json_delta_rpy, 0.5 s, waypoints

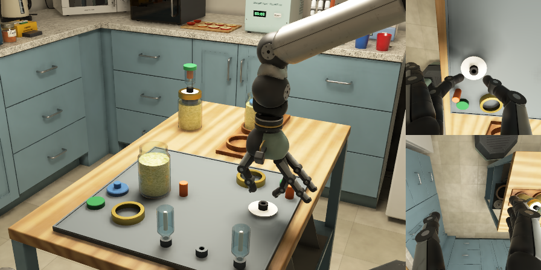R 491 -320 333, 0 0 -100, 0 100 0, 126, tips 0 -75 145, 23 74 147, 0 74 147, -23 74 147. L 489 550 71, -1 0 -100, 100 -5 -1, 35, tips 0 27 145, 23 -99 132, 0 -26 147, -23 -102 129. Base. Camera 313 1489 615, 30 -87 -40, -94 -33 1

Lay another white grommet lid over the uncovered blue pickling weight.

{"right": {"position": {"x": 0.6, "y": -0.8, "z": -0.3}, "rotation": {"roll": 0.1, "pitch": 0.0, "yaw": 0.0}}, "left": {"position": {"x": 0.1, "y": -1.4, "z": -24.3}, "rotation": {"roll": 0.3, "pitch": -0.3, "yaw": -0.3}, "thumb": {"thumb_x": 0.0, "thumb_y": 0.1, "thumb_z": -0.1}, "index": {"index_x": 0.0, "index_y": -4.0, "index_z": -3.5}, "middle": {"middle_x": 0.0, "middle_y": 1.1, "middle_z": 0.0}, "ring": {"ring_x": 0.0, "ring_y": -0.1, "ring_z": -0.1}}}
